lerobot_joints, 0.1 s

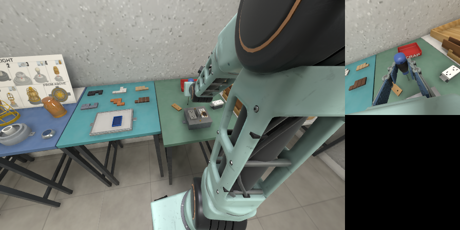R joints 19 2 4 139 1 -23 -1, 556 -141 165, 86 -23 -46, -26 -97 0, 32. Torso joints 261. Base. Camera -2 114 549, 68 -18 -71, -26 -97 0
{"j1.pos": 18.5, "j2.pos": 2.3, "j3.pos": 3.7, "j4.pos": 138.6, "j5.pos": 0.8, "j6.pos": -23.4, "j7.pos": -1.0, "grip.pos": 23, "t1.pos": 261.2, "forward.pos": 0.0, "left.pos": 0.0, "turn_left.pos": 0.0}

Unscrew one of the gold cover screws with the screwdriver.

{"j1.pos": 18.5, "j2.pos": 3.1, "j3.pos": 3.7, "j4.pos": 138.6, "j5.pos": 0.7, "j6.pos": -24.1, "j7.pos": -1.0, "grip.pos": 16, "t1.pos": 261.2, "forward.pos": 0.0, "left.pos": 0.0, "turn_left.pos": 0.0}
